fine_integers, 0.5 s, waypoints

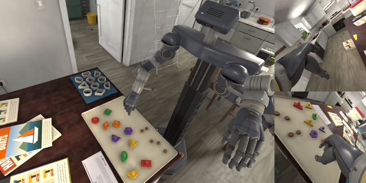R 433 -112 62, 2 0 -100, 93 36 2, 18, tips 15 24 124, 15 70 125, 6 43 74, -10 40 66, -22 39 59. L 489 381 409, 40 15 -91, -85 -31 -42, 96, tips 15 12 123, 21 -106 124, 4 -106 125, -13 -107 122, -28 -104 102. Base. Camera 880 356 821, -53 -52 -67, -77 63 12
43323,-11156,6204,17634,25812,163,1806,1494,2358,12448,1511,7024,12541,587,4305,7363,-1021,4028,6575,-2176,3905,5912,48932,38131,40944,-22599,15857,-3492,9600,1507,1201,12308,2107,-10566,12423,400,-10619,12530,-1251,-10691,12154,-2812,-10438,10222,0,0,0

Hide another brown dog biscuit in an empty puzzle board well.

44225,736,4514,12973,28536,305,1784,1462,2301,12452,1479,7031,12518,575,4317,7386,-1026,4038,6514,-2149,3906,5915,48950,38179,40919,-22601,15858,-3495,9600,1507,1200,12308,2107,-10566,12423,400,-10619,12530,-1251,-10691,12154,-2812,-10438,10222,7,5,4
